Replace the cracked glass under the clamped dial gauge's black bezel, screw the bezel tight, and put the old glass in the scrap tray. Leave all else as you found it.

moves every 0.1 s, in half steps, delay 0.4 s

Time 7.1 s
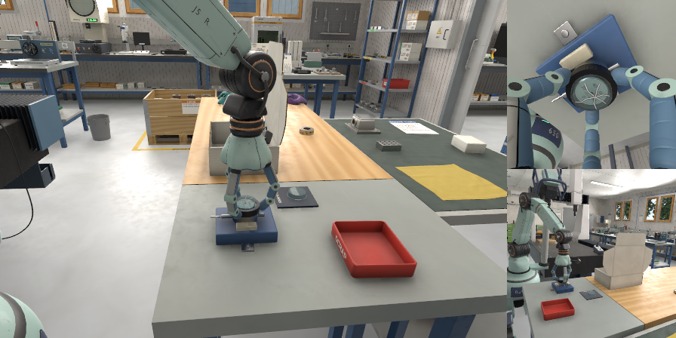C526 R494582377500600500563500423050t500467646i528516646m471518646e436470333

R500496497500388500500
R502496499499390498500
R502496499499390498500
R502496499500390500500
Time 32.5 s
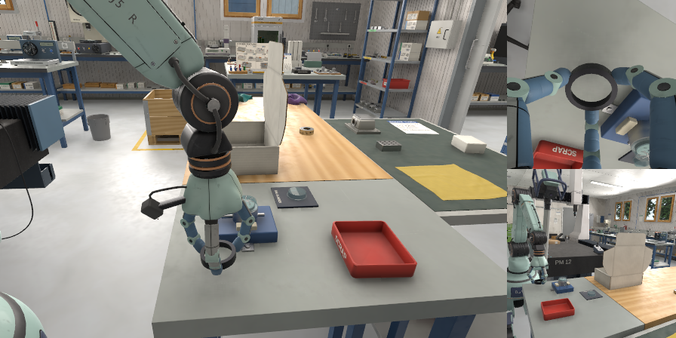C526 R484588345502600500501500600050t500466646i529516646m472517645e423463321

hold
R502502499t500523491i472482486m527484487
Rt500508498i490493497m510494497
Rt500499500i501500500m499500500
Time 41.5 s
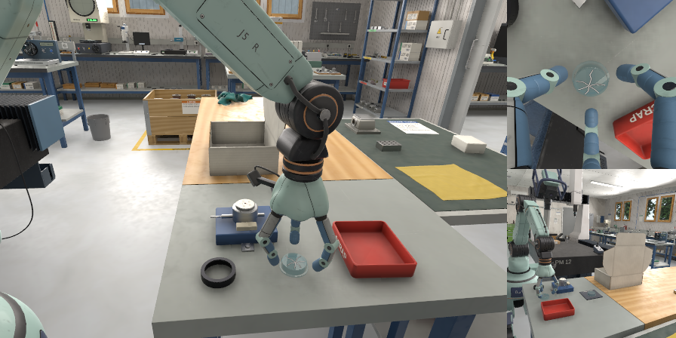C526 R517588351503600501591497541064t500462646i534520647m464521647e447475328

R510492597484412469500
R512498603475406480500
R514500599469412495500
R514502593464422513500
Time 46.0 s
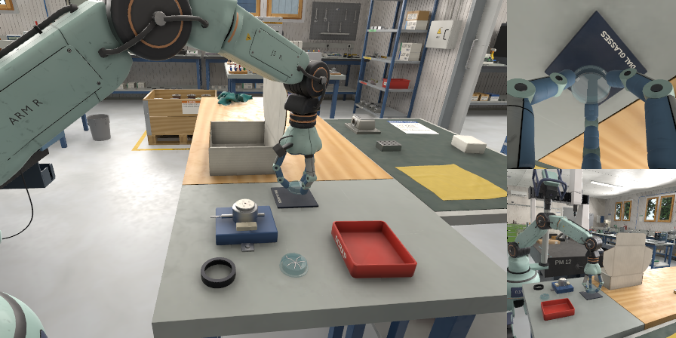C526 R525585411504600503465499594039t500471646i523513646m476514646e458496356

R428482419516564515500
R432494424502560533500
R444504435485548544500
R450510442475534548500
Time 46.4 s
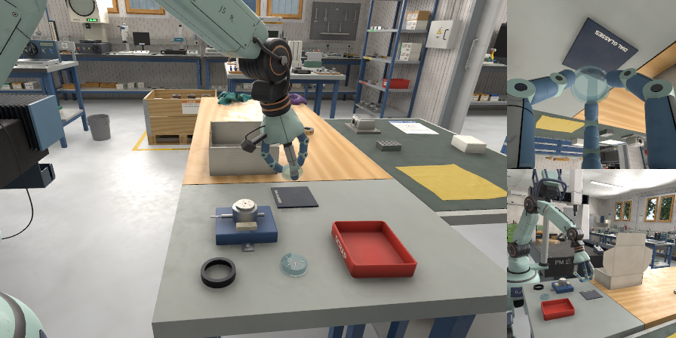C526 R517572403530593522488481597039t500471646i523513646m476514646e440474339

R457514450477522538500
R461514455482512528500
R474510472490506516500
hold
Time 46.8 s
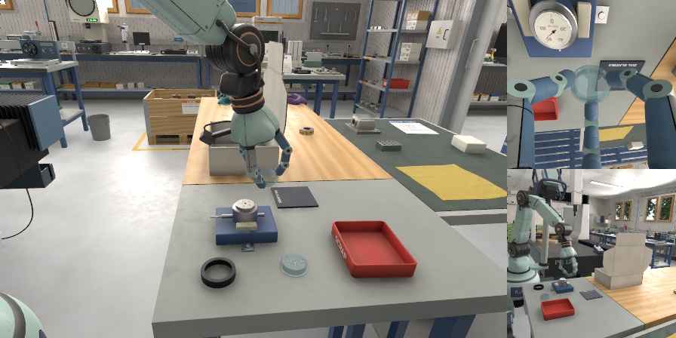C526 R501570385516598511537483591039t500471646i523513646m476513646e431468331

hold
hold
R501510502
R501520502
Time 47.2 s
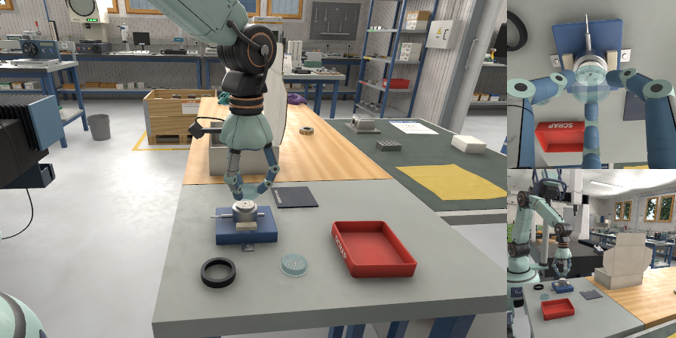C526 R494572377501600501546499589039t500471646i523513646m476513646e432468331

R501522502
R500520500
R500514500
R500510500
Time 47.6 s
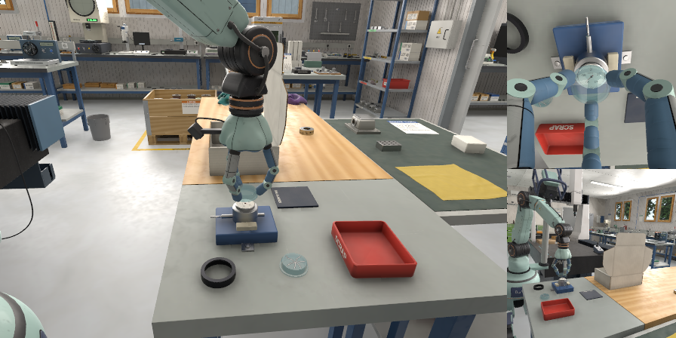C526 R494573377500600500546500589039t500471646i523513646m476514646e433468331

R500508500
R500506500
R500506500
R500506500
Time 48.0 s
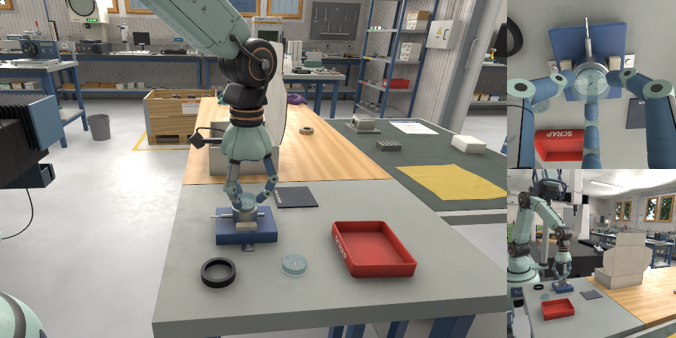C526 R494578377500600500546500589039t500471646i523513646m476514646e435469332

hold
hold
Rt500510496i489493495m512492495
Rt500503499i496498499m504497499
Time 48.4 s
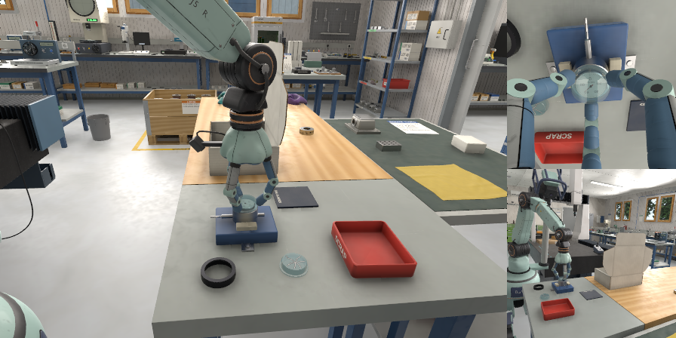C526 R494579377500600500546500589039t500471646i523513646m476514646e435470333

Rt500499500i501501500m499501500
Rt500497500i503501500m497502500
Rt500495500i504502500m496502500
Rt500489500i510506500m490506500
Rt500492500i508505500m492504500
Rt500496500m495503500
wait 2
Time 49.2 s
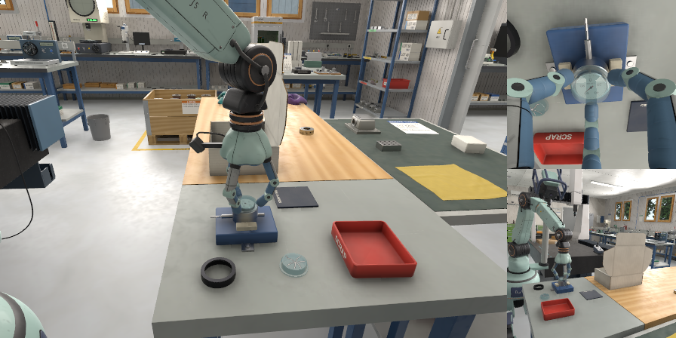C526 R494580377500600500546500589046t500468646i526515646m474515647e436470333

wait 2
R500484500t500493500i506504500m494504500
R497466497500500497500
R490458477508500485500i505503500
R482460452516502473500
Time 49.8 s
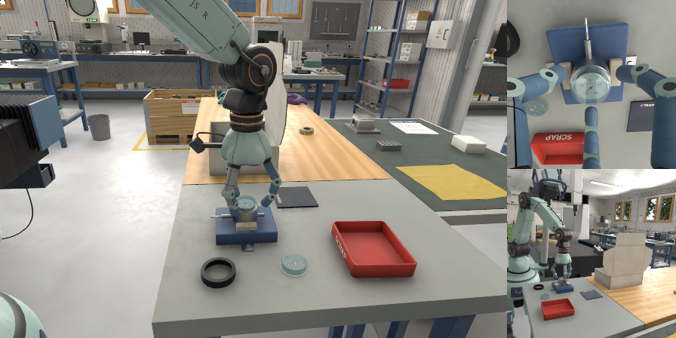C526 R494580377500600500546500589062t500461646i534519647m466519647e436470333

R475472431521506466500
R472488424518508466500
R472506416507508484500
R474520414495510504500
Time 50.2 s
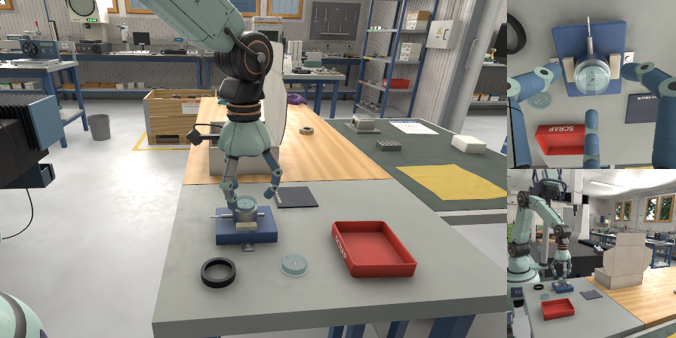C526 R494574375505600503546495589074t500455646i539523647m461523647e430467329

R480532428485510523500
R487538445480506535500
R493544461483504536500
R495544473488502526500
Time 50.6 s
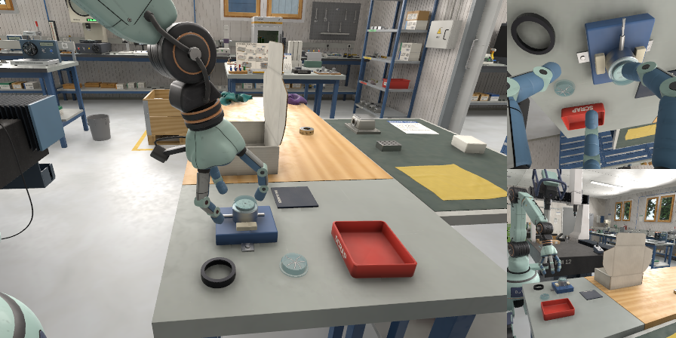C526 R488571359526596513547475585076t500454646i539523646m461523647e411460316

R495528485495500512500
R498510494498500504500
hold
hold
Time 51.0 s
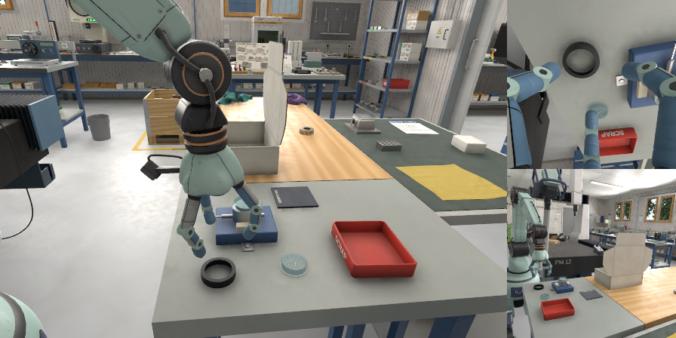C526 R485579346506600502555495583076t500454646i540523646m461523647e418462319

R502524499t500501500i499499500m501499500
R503546497t500505499i494496499m506496499
R503548497t500501500i499500500m501499500
R502536499
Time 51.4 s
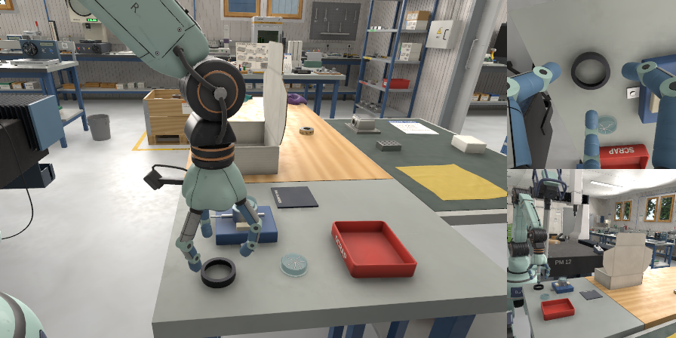C526 R484582344500600500555500583076t500454646i540523646m461523647e422463320

R500524500
R500516500m498501500
R500508500i501500500
hold
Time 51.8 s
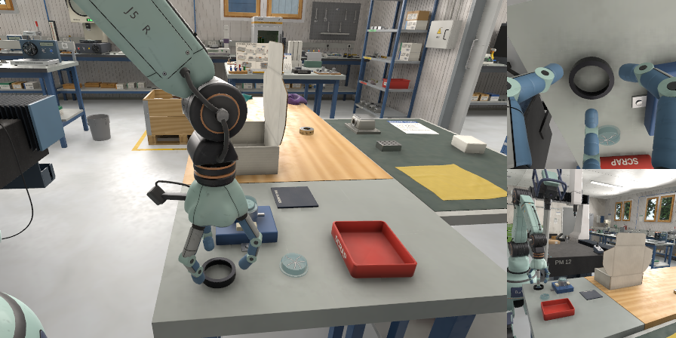C526 R484591344500600500555500583070t500456646i537521646m463521646e428465323

hold
Rt500505500i496497500m504498500
hold
Rt500505500
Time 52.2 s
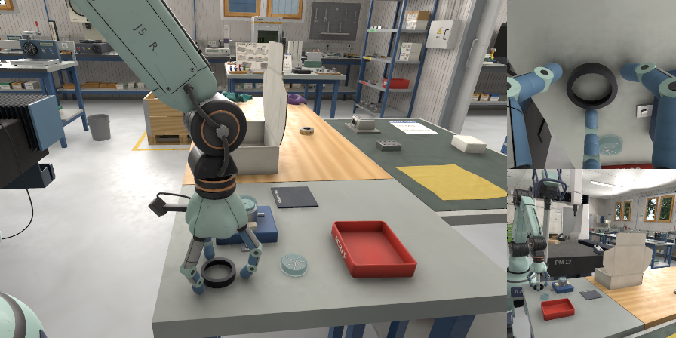C526 R484593344500600500555500583073t500455646i538523646m462522646e430466323

Rt500505500i496498500m504497500
Rt500505500i496498500m504497500
Rt500505500i496498500m504497500
Rt500505500i496498500m504498500
Rt500505500i496498500m504498500
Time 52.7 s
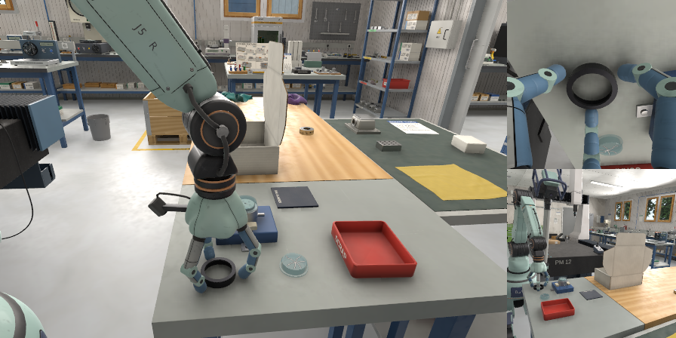C526 R484593344500600500555500583065t500460646i535520646m465521647e430466323

Rt500505499i493496498m507496498
Rt500516494i478487491m522487491
Rt500527488i466480481m535480481
Rt500530486i463479478m538479478
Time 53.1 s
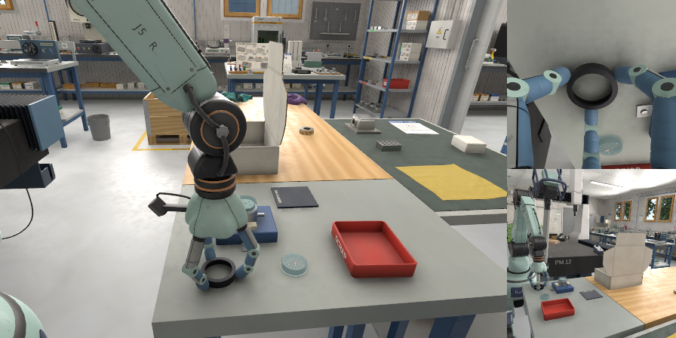C526 R484593344500600500555500583056t500465647i532518647m468518647e430466323

hold
Rt500528487
hold
hold
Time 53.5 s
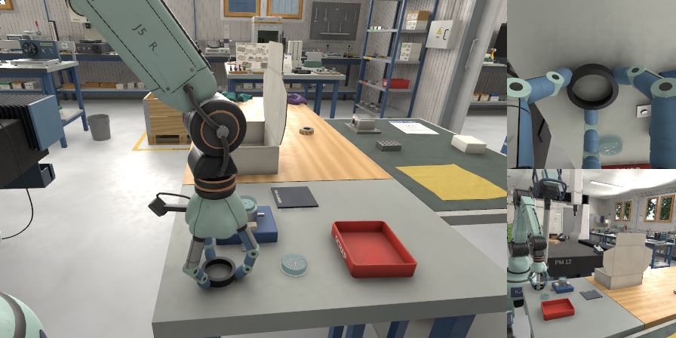C526 R484593344500600500555500583051t500468646i530517646m470517646e430466323

R500484500
R501464502502500496500
R500444506507498484500
R500430513511498470500
R505426530516496463500
